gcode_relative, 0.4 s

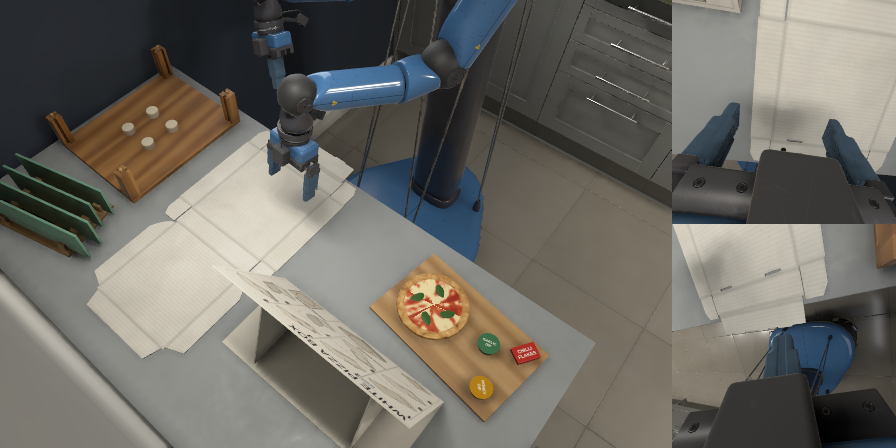R 367 -221 151, 24 37 -90, 0 -93 -38, 0. L 563 24 155, 17 0 -99, 0 -100 0, 94. Base. Camera 1045 619 1109, -40 -39 -83, -68 73 -1

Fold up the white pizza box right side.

M100 (base) -3.2 -59.1 2.4
